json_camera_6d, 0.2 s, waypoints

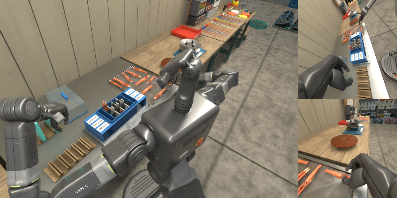R 168 -156 1433, -57 31 76, 55 -54 64, 9, tips 15 29 125, 15 64 125, 6 43 74, -9 40 66, -21 39 60. L -339 104 692, -8 73 68, -20 66 -73, 10, tips 15 -29 124, 16 -65 126, 6 -43 74, -10 -40 66, -21 -40 59. Base. Camera 1753, 7 -73 -68
{"right": {"position": [0.168, -0.156, 1.433], "rotation": [-0.607, -0.783, -0.135, 0.553, -0.538, 0.636], "gripper": 0.009, "thumb": [0.015, 0.029, 0.125], "index": [0.015, 0.064, 0.125], "middle": [0.006, 0.043, 0.074], "ring": [-0.009, 0.040, 0.066], "little": [-0.021, 0.039, 0.060]}, "left": {"position": [-0.339, 0.104, 0.692], "rotation": [0.977, 0.191, -0.091, -0.196, 0.658, -0.728], "gripper": 0.010, "thumb": [0.015, -0.029, 0.124], "index": [0.016, -0.065, 0.126], "middle": [0.006, -0.043, 0.074], "ring": [-0.010, -0.040, 0.066], "little": [-0.021, -0.040, 0.059]}, "base": [0.000, 0.000, 0.000]}

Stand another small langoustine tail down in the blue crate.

{"right": {"position": [0.188, -0.149, 1.422], "rotation": [-0.594, -0.796, -0.121, 0.577, -0.526, 0.625], "gripper": 0.010, "thumb": [0.015, 0.029, 0.125], "index": [0.015, 0.065, 0.125], "middle": [0.006, 0.044, 0.074], "ring": [-0.009, 0.040, 0.066], "little": [-0.021, 0.039, 0.059]}, "left": {"position": [-0.338, 0.104, 0.691], "rotation": [0.977, 0.192, -0.090, -0.196, 0.658, -0.727], "gripper": 0.011, "thumb": [0.015, -0.028, 0.124], "index": [0.016, -0.065, 0.126], "middle": [0.006, -0.043, 0.074], "ring": [-0.010, -0.041, 0.066], "little": [-0.021, -0.039, 0.058]}, "base": [0.000, 0.000, 0.000]}
